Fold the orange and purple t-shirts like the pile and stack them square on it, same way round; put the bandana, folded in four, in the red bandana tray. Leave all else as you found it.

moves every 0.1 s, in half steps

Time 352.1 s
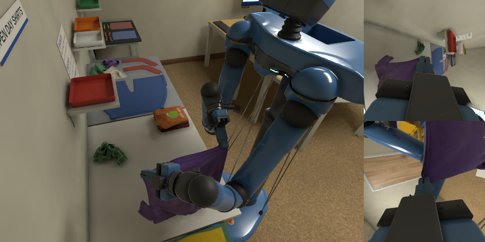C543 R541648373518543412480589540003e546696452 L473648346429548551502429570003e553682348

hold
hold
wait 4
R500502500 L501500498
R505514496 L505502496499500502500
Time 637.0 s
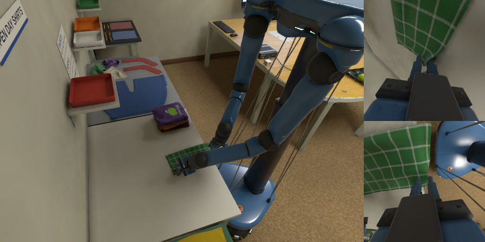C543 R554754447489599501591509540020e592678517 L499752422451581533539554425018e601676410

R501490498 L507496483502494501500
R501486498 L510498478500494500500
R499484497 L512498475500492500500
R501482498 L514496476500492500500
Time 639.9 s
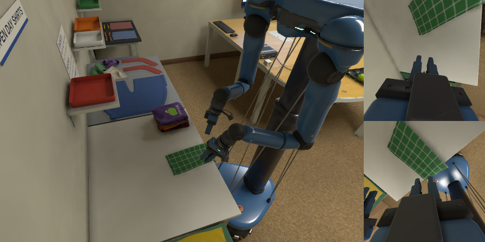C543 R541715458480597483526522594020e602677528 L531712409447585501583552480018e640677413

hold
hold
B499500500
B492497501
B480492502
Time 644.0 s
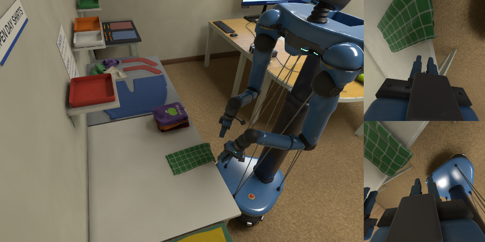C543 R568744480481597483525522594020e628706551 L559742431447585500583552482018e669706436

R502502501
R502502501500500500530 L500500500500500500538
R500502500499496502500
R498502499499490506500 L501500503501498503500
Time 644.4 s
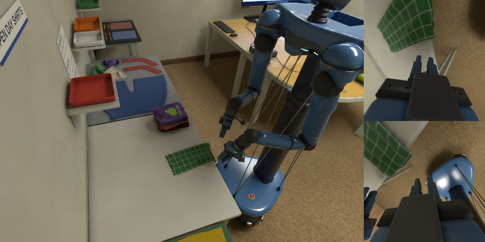C543 R568745480480596482523522595020e628706551 L559742431447585500583552482018e669706436

R498502499498484508500 L503502504501498507500
R497502498496480511500 L504502505500498509500
R496502500496478511500 L503500506501498507500
R497504501498478512500 L503500506501498507500
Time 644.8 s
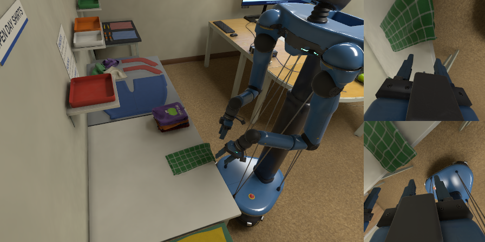C543 R568745479476594477508526596050e630705554 L560742432443582499581556483056e672706436

R497504498498478512500 L502502505500498509500
R497504498498478512500 L503502504501498507500
R497504498499478513500 L503502504502498508500
R498504499499478513500 L503502506501498510500
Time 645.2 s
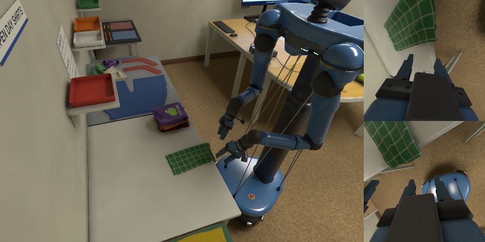C543 R567746479471591471489526596050e633704558 L560743433438578499578561485056e676705436

R497504498498478515500 L503504506500498509500
R497502498498480515500 L503502506501498507500
R497504498499480513500 L504502505502498508500
R497504498499478513500 L502502505501498510500
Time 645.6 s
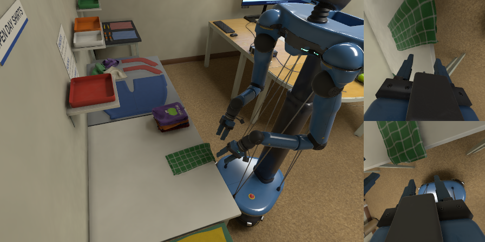C543 R566747479467588466471525592050e636703561 L561743434433574498574566487056e680703435

R496504500499480513500 L502504505500498509500
R496504500500480516500 L503504506500498509500
R497504498500480516500 L503502506501498510500
R497502498500480516500 L503502506501498510500
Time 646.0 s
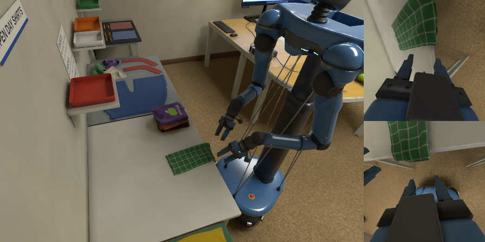C543 R565748478463584460454520586050e638702563 L561744436428569497569571488056e684702434

R497502498500480516500 L503502506501498510500
R497504498500480516500 L503504506501498510500
R497504498500482516500 L504504505500496509500
R497504498500482516500 L504504505500496509500
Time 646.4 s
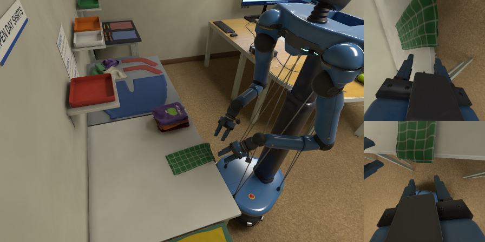C543 R564749478459579455440513579050e641700565 L562745437423564496564576490056e687701432

R497504498502482517500 L503504506502498508500
R497504498501482519500 L503504506502498508500
R497504498501482519500 L502504505500498509500
R496504500501484519500 L502504505500498509500
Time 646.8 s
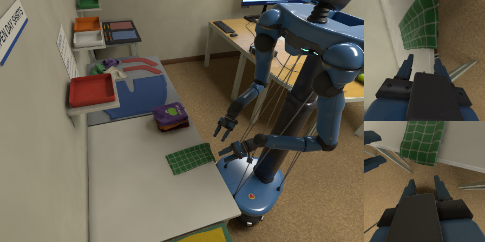C543 R563750478455574450428503569050e643699567 L563746438419559495559580491056e689700430

R496502500503484520500 L504506505500498509500
R497504498503484520500 L504506505500498509500
R497504498501484519500 L503504506501498510500
R497504498501486519500 L502504505502498508500
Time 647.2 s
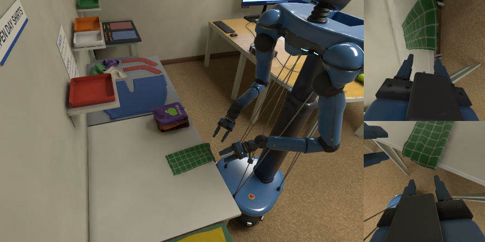C543 R563750477451567445420491560050e645698568 L564747439415553494553584493056e690699428

R497504498503486520500 L502506505501498510500
R497504498502486522500 L502506505501498510500
R496504500502486522500 L503506506501498510500
R496504500503486523500 L503506506501498510500
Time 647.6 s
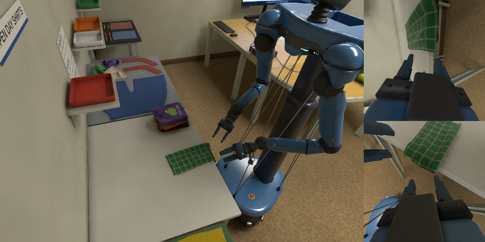C543 R562752477447560441417477551050e646697569 L564748441412547493547588494056e690699425

R495502497503488523500 L502506505500498509500
R497504498503488523500 L502506505500498509500
R497504498503490523500 L502506505501498510500
R497504498503492523500 L502506505501498510500
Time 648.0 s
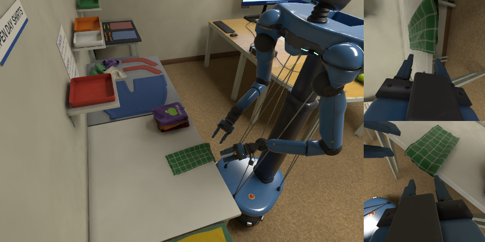C543 R561752477442552437418461543050e646697569 L564750442409540492541591495056e689699423

R497504498503490523500 L502506505501498510500
R496504500503492523500 L502506505501498510500
R494504499505494524500 L500506504500498509500
R495504497505494524500 L500506504500498509500
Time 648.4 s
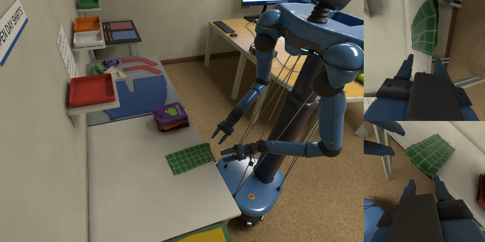C543 R560753476438544435424446536050e645697570 L565751443406533491534594496056e688699420

R496504500505496519500 L500506504501498507500
R497502501505496516500 L501504503502498505500
R498500499504498514500 L501504503502498505500
R498500499504500514500e491504504 L501504503500500504500e493504496
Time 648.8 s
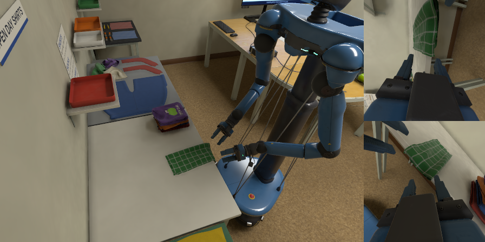C543 R559754476435538434430435531050e645699570 L565752444405529490529596497056e686701419

R498500499504500514500 L501502503500500504500
R497508498504496514500 L499502502502498505500
R497510498506496515500 L499508502500498504500
R497502496506498515500 L498504503499500506500
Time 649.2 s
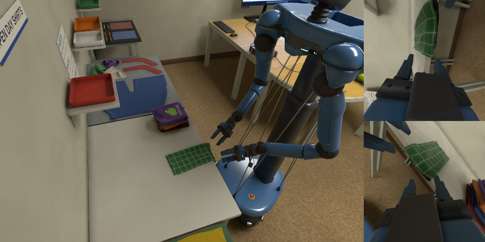C543 R558755476433535435436428527050e643698570 L565753444404525489526597498056e684701419

R497502496505500519500 L500506504500500509500
R497502498508498523500 L500506504501498510500
R497502498511498522500 L497508505501498510500
R496504500512500523500 L497508505501498510500
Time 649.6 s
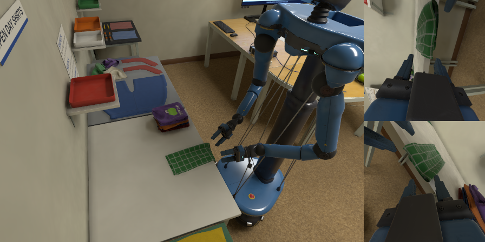C543 R558755475429529436447418522050e640699570 L564755445402518488519598498056e681702419

R497504498511500525500 L498508503501498510500
R497504498510500524500 L500508504500498509500
R497504498511500522500 L500508504500498509500
R495504497512502523500 L497508505501498510500
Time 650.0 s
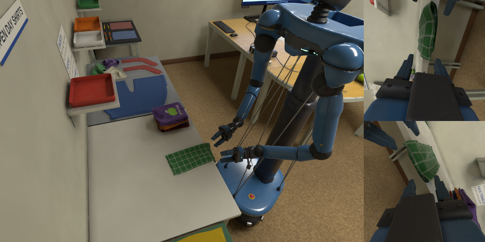C543 R557756475424521438463408514050e636700569 L564756446401511487511599499056e677703419

R495502497510502524500 L498508503501498510500
R496504500510502524500 L500508504500500509500
R496504500510502524500 L500508504500500509500
R497502498510502524500 L498508503500498509500
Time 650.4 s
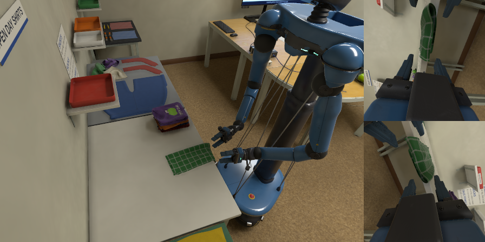C543 R556757474420511440480402507050e632702566 L564758447401504486504600499056e673705421

R497504498510504524500 L497508505500498509500
R497504498509504521500 L498508503501500507500
R497504498506504517500 L498506503501500507500
R498502499504502514500
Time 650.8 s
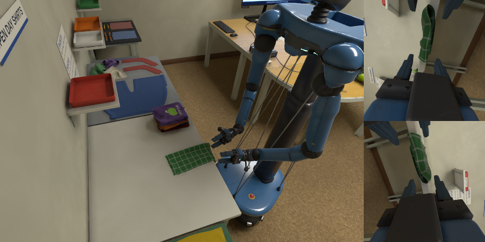C543 R555758474418502443496400501050e628704562 L563760448401498486498600499056e668706423

R500500500502500508500 L501500503501500503500
hold
L500500500
hold
R498500499 L498500499500500500492
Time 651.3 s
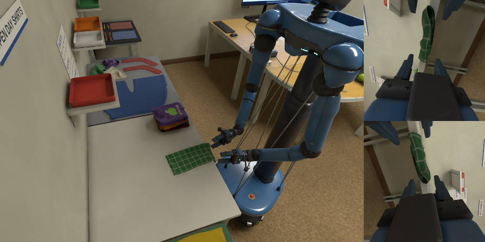C543 R555758474418500443500400500050e628704561 L564760449401496486496600500056e668706424

R493500496499502502500 L491500500499500502500
R485500494 L482498499498498503500
R478498490498500503500 L474498501498498503500
R476498489498500503500 L471498502500500504500
